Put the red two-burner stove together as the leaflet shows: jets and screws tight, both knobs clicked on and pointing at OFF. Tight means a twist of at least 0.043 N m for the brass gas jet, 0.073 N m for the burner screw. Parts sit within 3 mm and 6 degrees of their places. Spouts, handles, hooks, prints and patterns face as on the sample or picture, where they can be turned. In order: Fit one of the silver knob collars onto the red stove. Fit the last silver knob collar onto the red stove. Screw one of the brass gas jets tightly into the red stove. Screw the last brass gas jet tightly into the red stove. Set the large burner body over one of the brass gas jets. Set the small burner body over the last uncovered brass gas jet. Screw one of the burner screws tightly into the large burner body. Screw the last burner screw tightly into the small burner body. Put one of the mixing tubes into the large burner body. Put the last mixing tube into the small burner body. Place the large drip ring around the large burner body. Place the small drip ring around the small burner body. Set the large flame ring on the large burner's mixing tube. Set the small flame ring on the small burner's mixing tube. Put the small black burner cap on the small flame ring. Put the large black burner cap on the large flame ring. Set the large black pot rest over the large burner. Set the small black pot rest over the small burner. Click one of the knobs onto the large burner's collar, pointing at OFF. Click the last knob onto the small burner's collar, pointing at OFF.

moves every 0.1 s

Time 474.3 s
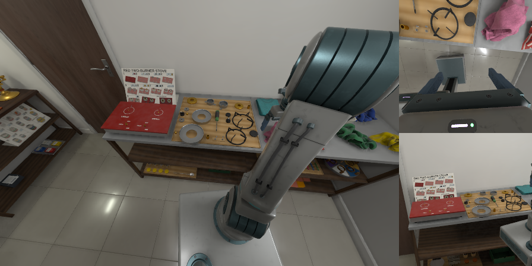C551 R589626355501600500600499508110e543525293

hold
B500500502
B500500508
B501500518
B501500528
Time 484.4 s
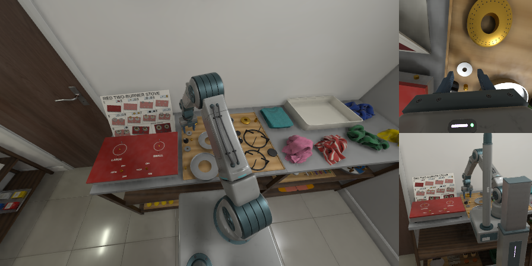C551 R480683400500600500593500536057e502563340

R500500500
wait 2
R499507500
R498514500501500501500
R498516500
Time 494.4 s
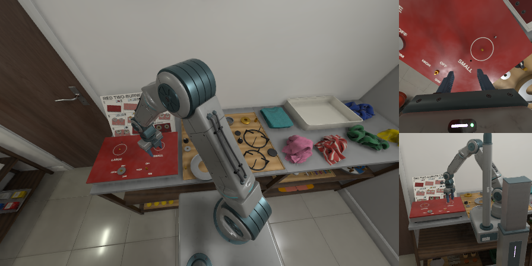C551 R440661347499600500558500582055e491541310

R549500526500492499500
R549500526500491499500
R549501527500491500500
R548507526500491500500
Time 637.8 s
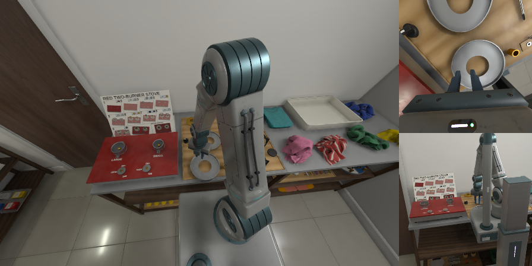C551 R501671343500600500592500460023e514532308

R571508498500505499500
R570508497500505499500
R568507496500505499500
R562507493500505500500
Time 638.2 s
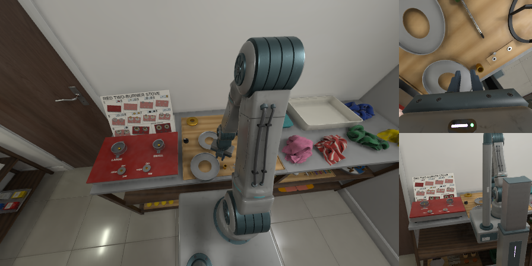C551 R526674342500600500589500455023e530532312

R554507491500505500500
R541511490500504499500
R528514492
R514515494500501499500
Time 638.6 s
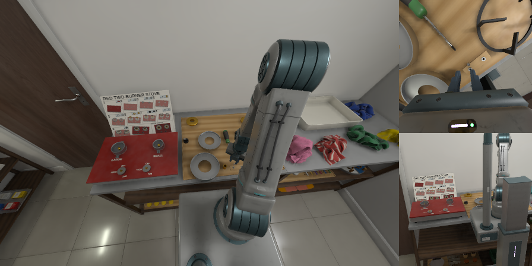C551 R547679338500600500586500449023e542535315

R506513498
R501511499
R500509500
R500505500
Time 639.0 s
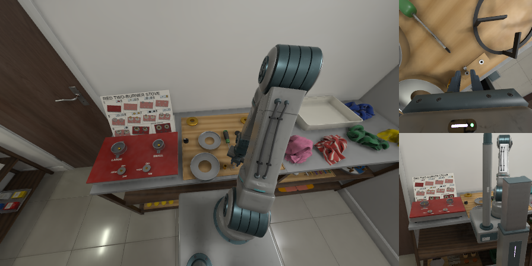C551 R549683337501600500586500449023e544538320

hold
hold
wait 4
R500505501
R499510501499500501500
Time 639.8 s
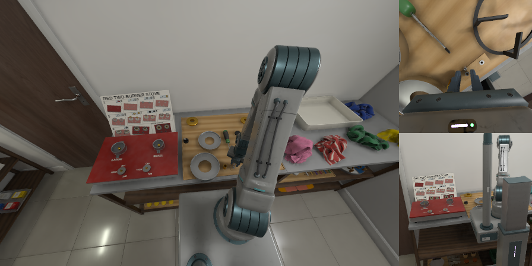C551 R549684337501600500586500449023e544539321

R499512501
R500509501
R500505500
hold
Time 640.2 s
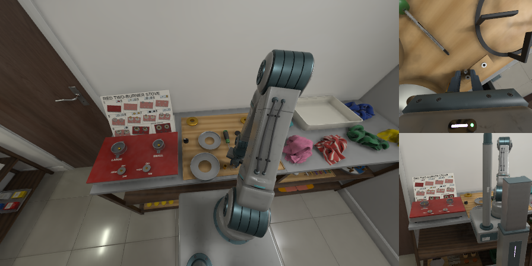C551 R549688337500600499586500449023e546542325

hold
R500500499500501500477
hold
hold
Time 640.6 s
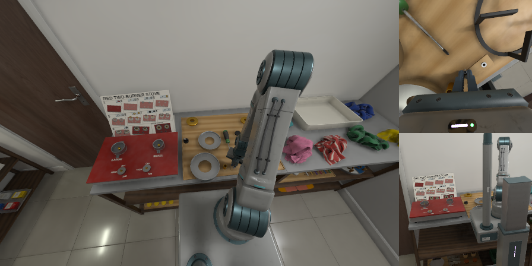C551 R549688337500600499586500448008e546542325

hold
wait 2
R495485501500498500500
R487470502500496500500
R471466503501492500500
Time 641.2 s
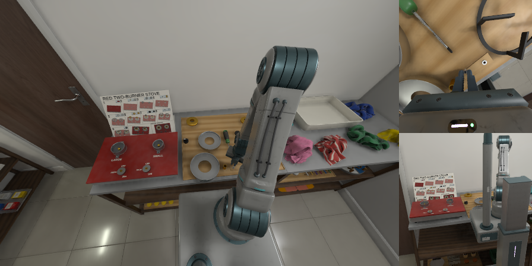C551 R547684337500600499586500450008e542537319

R457474504500489500500
R448483506500486500500
R444488507500485500500
R443491506500485501500
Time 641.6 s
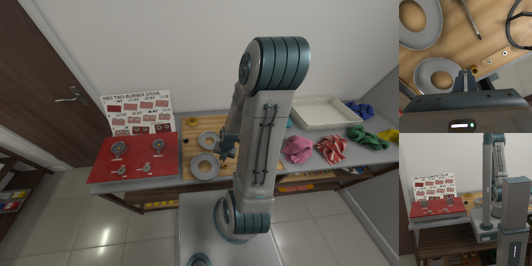C551 R527674340500600500594500467008e528532311

R443492506500485501500
R443493507500485500500
R443492507500485500500
R443492506500485501500e480502498
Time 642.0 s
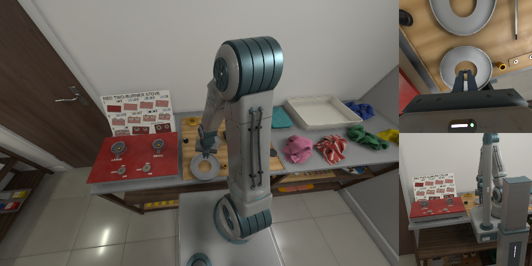C551 R503671343501600500599499488008e516532308

R444492506500485501500e482503500
R444492506500485500500e481505502
R443492507500485500500e479507502
R443492507500485501500
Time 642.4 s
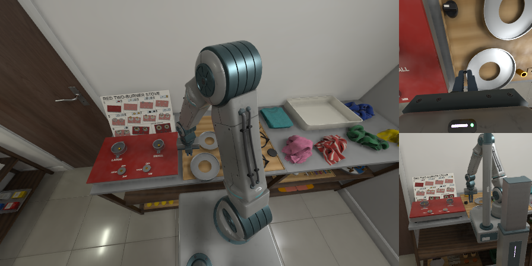C551 R480667345500600500600500509008e508534308

R443492506500484501500
R443492506500484500500
R444492506500485500500
R446493507500486501500
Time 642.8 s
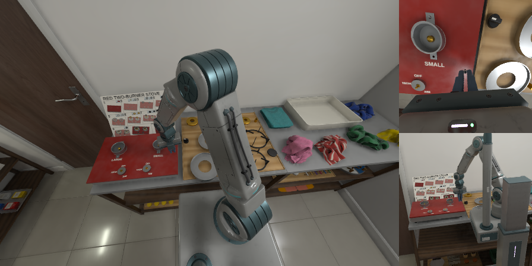C551 R457664348500600500595500531008e499538311

R450495506500487501500
R459501505500489501500
R469506503500492500500
R483510502501495500500
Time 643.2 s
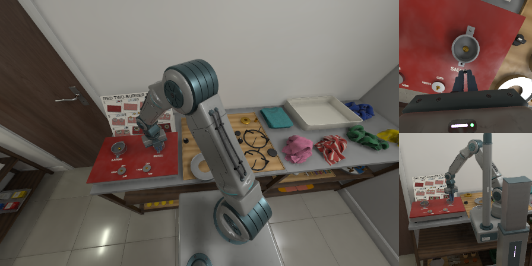C551 R439664350500600500589500545008e491544314

R493511501
R499511500
R501509500
R501506500
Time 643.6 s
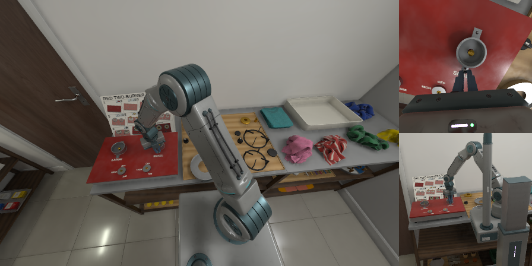C551 R437669350500600501588500547008e488546315

hold
hold
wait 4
R500501500
R500503500
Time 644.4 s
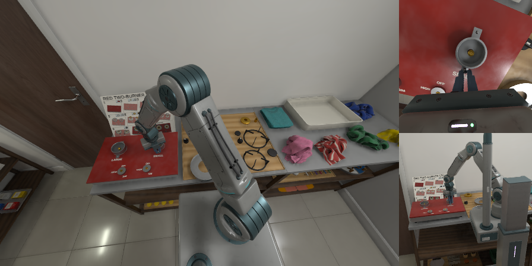C551 R437669350500600501588500547008e488547316

R500504500
R500505500
R500505500
R500505500
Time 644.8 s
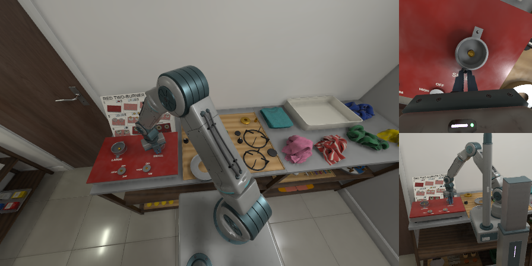C551 R437671350500600501588500547008e487548316

R500505500
R500505500
R500504500499500500500
R500500500500500500500
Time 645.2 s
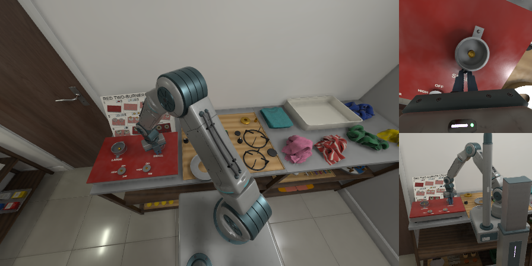C551 R437672351500600501588500547008e486548317

R500500500500500500500
hold
hold
hold
hold
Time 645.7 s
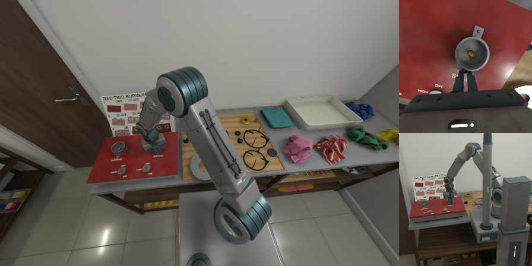C551 R437672350500600500588500547008e487548317

R499500500499521500500
R498500500499541500500
R497500500500552500500
R497500500500552500500
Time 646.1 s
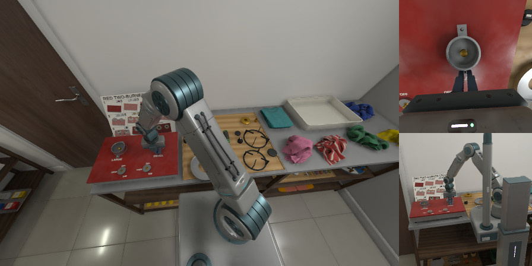C551 R437672350500600500600500503008e483548313

R497500501500552500500
R497500501500549500500
R498500501500532500500
R499500500500510500510
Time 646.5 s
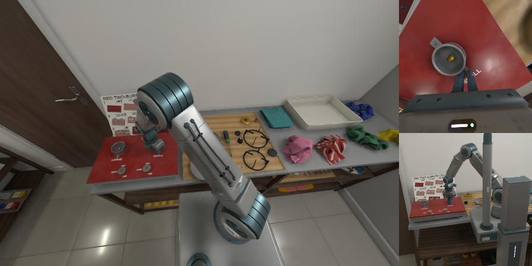C551 R436672350500600500582500443008e478549308

R501500500500481500504
R502500499500459500500
R504500499500448501500
R504500500500446501500
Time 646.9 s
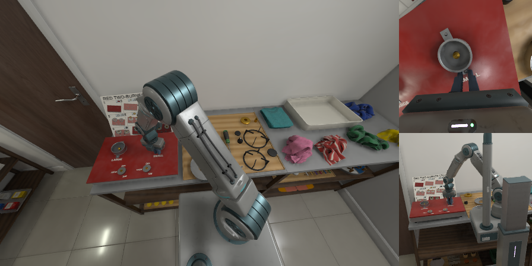C551 R436672350500600500599500484012e482548312

R503500501500446500500
R503500501500446500500
R503500501500447500500
R503500501500450501500
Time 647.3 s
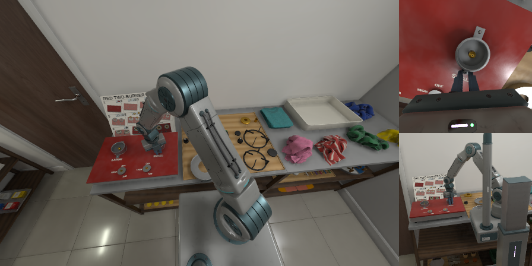C551 R438672350500600499582500557012e487549318

R502500501500468500500
R500500501500491500488
R499500499500520500500
R498500498500542500500
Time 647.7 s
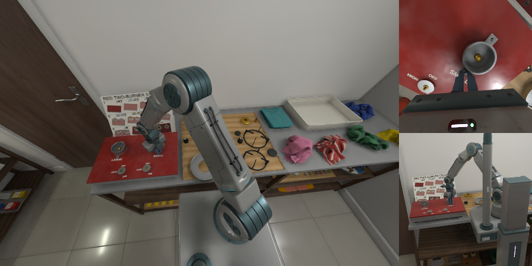C551 R438673351500600499566500575008e489549319

R497500498500554500500
R497500498500556500500
R497500499500556500500
R496500500500556499500
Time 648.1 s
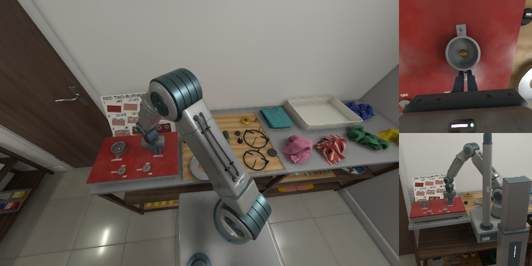C551 R437673350499600500600501501008e483548313

R496500500500556500500
R497500501500553500500
R498500501500534500500
R499500500500510500510
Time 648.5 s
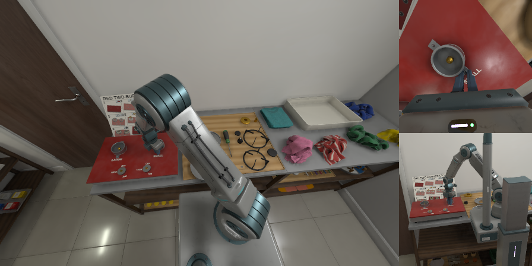C551 R436673351500600500578500437008e477549307

R501500499500480500505
R502500499500457500500
R504499500500446501500
R504499500500444501500e519499519
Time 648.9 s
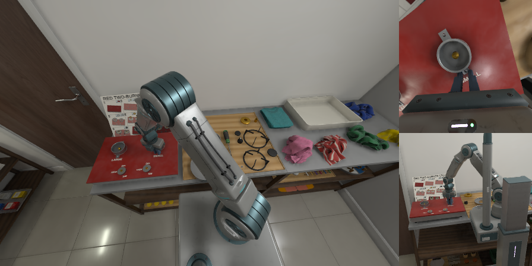C551 R436673350500600500595500470013e481548311

R504500500500444500500
R504500501500444500500
R503500501500444500500
R503500502500447500500
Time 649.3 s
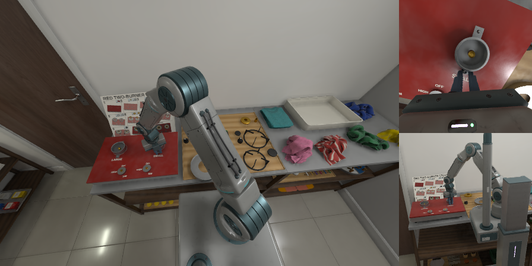C551 R437672350500600500588500547013e488548318

R502500502500466500500
R500500501500490500487
R499500499500520500500
R498500498500542500500
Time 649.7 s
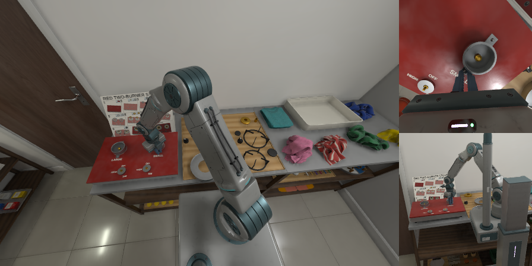C551 R438672351500600500571500571008e489549320

R497500498500554500500
R497500498500557500500
R497500499500557500500
R497500499499556500500
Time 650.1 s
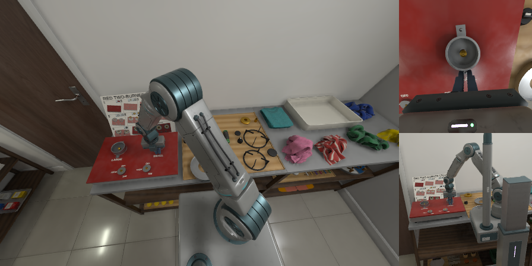C551 R437672350500600500600500500008e483548313

R496500500499556500500
R497500501500552500500
R498500500500534500500
R499500500
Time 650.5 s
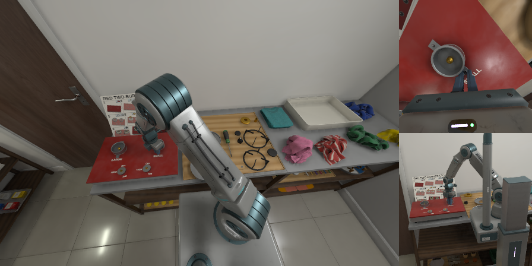C551 R436672351500600500578500437008e478549308

R499500500500502500500
hold
hold
R501500499500477500510
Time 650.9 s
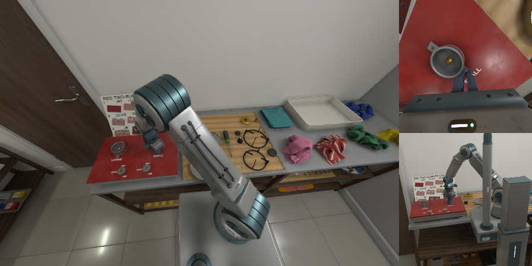C551 R435672351500600500576500436008e477549307

R502500498500455500505
R504500499500444501500
R504499500500444501500
R504499501500444500500
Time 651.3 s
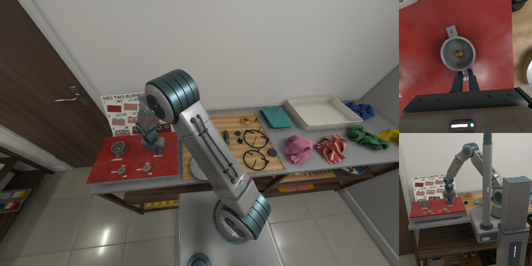C551 R437672350499600500600501499013e483548313

R503500501500444500500
R503500501500444500500
R503500502500447500500
R502500501500466500500
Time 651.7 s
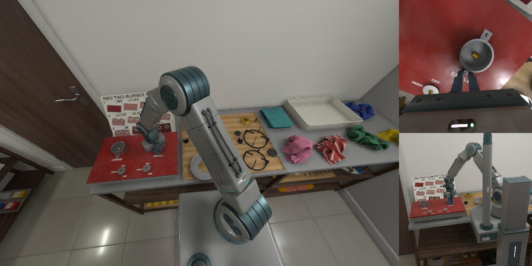C551 R438672350500600500577500563013e488549319

R501500501500490500487
R499500499500520500500
R498500498500543500500
R497500498500554500500
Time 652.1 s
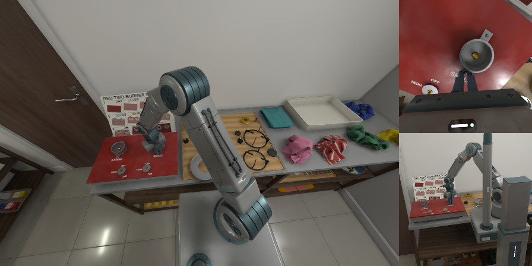C551 R438672350500600500582500557008e487548317

R497500498500556500500
R496500499500556500500e487500487
R496500500499556500500
R496500500499556500500
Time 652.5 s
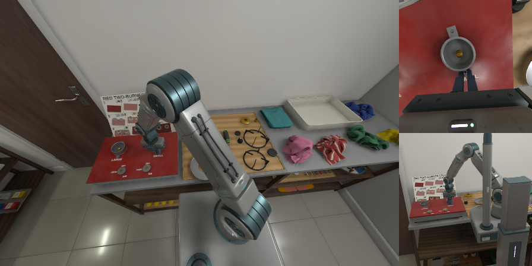C551 R436672350499600500598501481008e482548312

R496500501500553500500
R497500501500534500500
R499500500500510500510
R501500499500480500505
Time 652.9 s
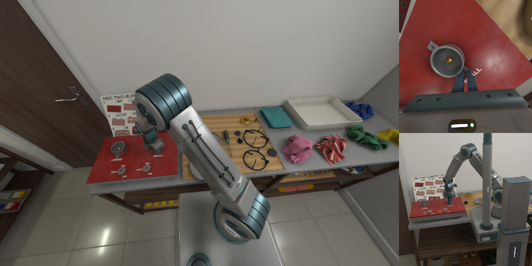C551 R435672350500600500577500437014e478549308

R502500498500457500500
R504500499500445500500
R504500500500443501500
R504500501500444501500
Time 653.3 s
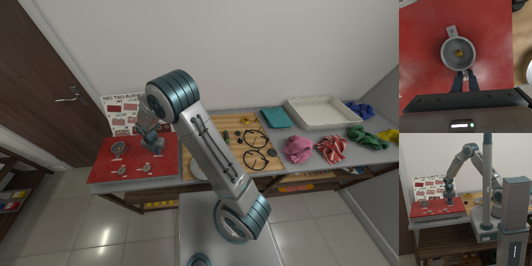C551 R436673350500600500600500500013e483548313

R504499501500444500500
R504500501500444500500
R503500502500448500500
R502500502500466500500
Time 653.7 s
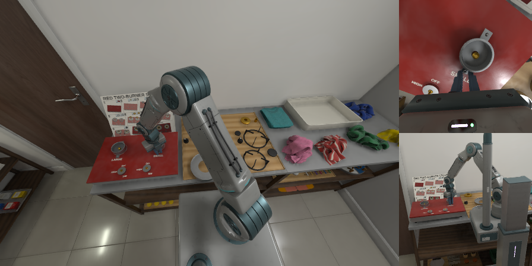C551 R438673350500600500572500570013e489549319

R500499501500490500487
R499500499500520500500
R498500498500543500500
R497500498500554500500
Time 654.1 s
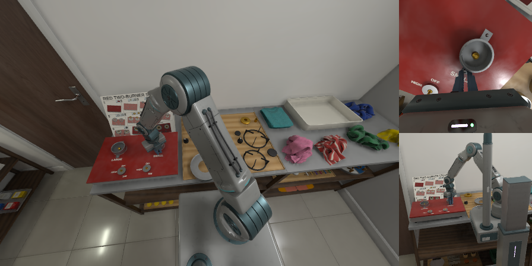C551 R438672350500600500582500557008e487549318

R496500498500556500500
R496500499500556500500
R496500500500556500500
R496500500500556500500
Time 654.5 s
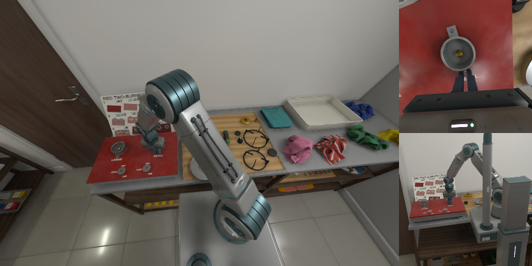C551 R436672350500600500598500481008e481548311

R496500501500552500500
R498500501500534500500
R499500500500514500500
hold
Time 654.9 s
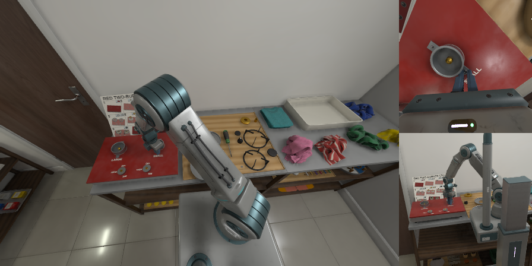C551 R435672350500600500577501436008e477549307

hold
R501500499500477500510
R502500498500455500505
R504500499500444500500
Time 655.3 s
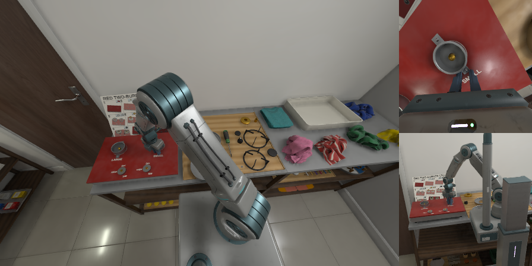C551 R436672350500600500592500461013e479548309

R504499500499444500500
R504499501499444500500
R504500501500444501500
R504500502500444501500
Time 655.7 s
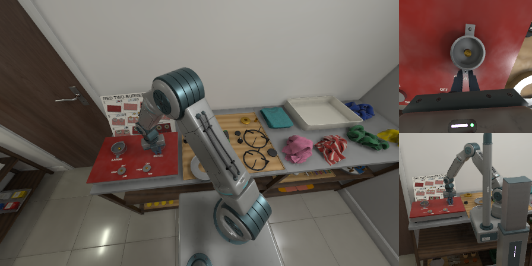C551 R437672350500600500592500538013e486548316

R503500502500448500500
R502500502500466500500
R500500500500490500487
R499500499500520500500
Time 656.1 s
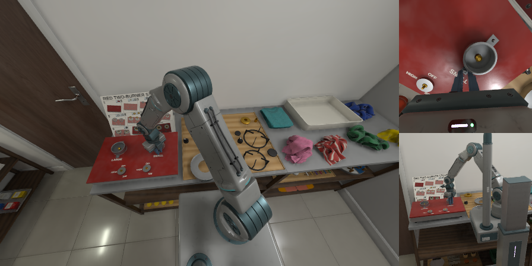C551 R438672351500600500564500577008e489549320

R498500498500543500500e491498490
R497500498500554500500
R497500498500556500500
R496500499500556500500
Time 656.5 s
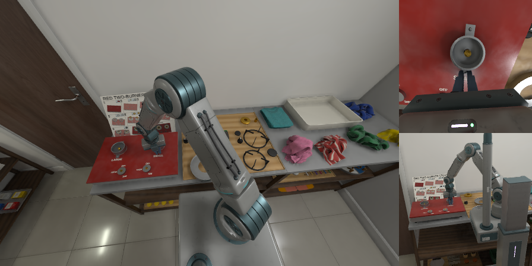C551 R437672350499600500598501520008e485548315

R496500499500556500500
R496500500499556500500
R496500501499552500500
R497500500500534500500
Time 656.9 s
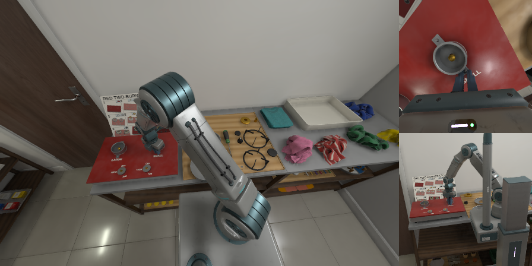C551 R436672350499600500584500446008e479549309

R499500500500510500510
R501500499500480500505
R503500499500457500500
R504500499500446501500
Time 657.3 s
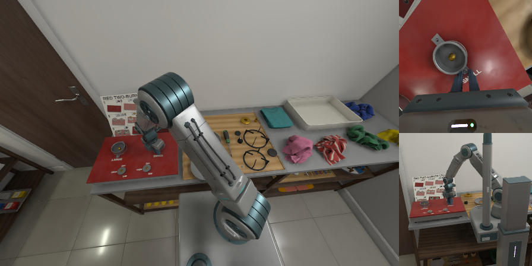C551 R436672350500600500588500452013e480548310

R504500499500444501500
R504499500500444500500
R504499501500444500500
R503500502500444500500
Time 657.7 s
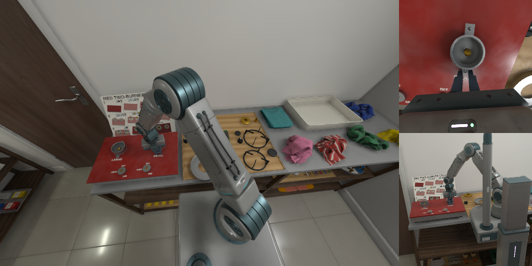C551 R437672350500600500596500529013e486548316

R503501503500447500500
R501500502500466500500
R500499501500490500487
R499500499500520500500
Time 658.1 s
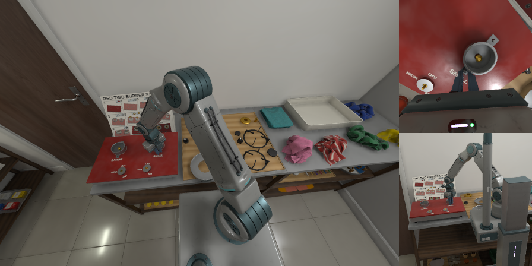C551 R438672351500600500564500577008e489549320

R498500498500542500500
R497500498500554500500
R497500498500557500500
R496500499500556500500
